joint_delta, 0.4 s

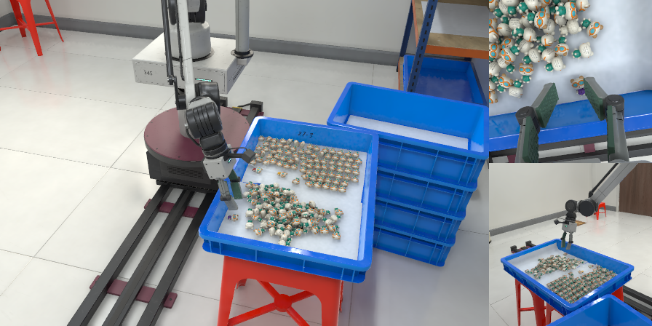R joints -24 55 136 16 82 115, 719 385 529, 1 31 -95, 100 -3 0, 35. Torso joints 36. Base. Camera 1601 645 1324, -78 -21 -59, -26 97 1

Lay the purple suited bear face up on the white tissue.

R505506495508496493500 B500500500
